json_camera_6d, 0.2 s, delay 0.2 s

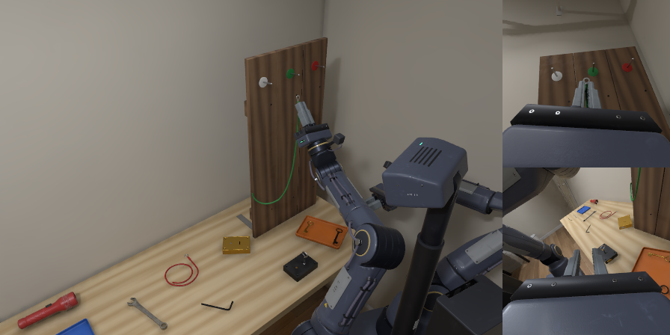R 344 135 1197, -89 45 -9, -20 -20 96, 22. L 151 -185 1153, -37 -92 14, 74 -20 64, 5. Base. Camera 1760, -4 -84 -54
{"right": {"position": [0.344, 0.135, 1.197], "rotation": [-0.419, -0.868, -0.266, -0.196, -0.199, 0.960], "gripper": 0.022}, "left": {"position": [0.151, -0.185, 1.153], "rotation": [0.558, -0.338, -0.758, 0.744, -0.201, 0.637], "gripper": 0.005}, "base": [0.000, 0.000, 0.000]}

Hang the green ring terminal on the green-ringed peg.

{"right": {"position": [0.344, 0.135, 1.197], "rotation": [-0.420, -0.868, -0.266, -0.197, -0.199, 0.960], "gripper": 0.022}, "left": {"position": [0.168, -0.192, 1.162], "rotation": [0.573, -0.314, -0.757, 0.742, -0.192, 0.642], "gripper": 0.000}, "base": [0.000, 0.000, 0.000]}
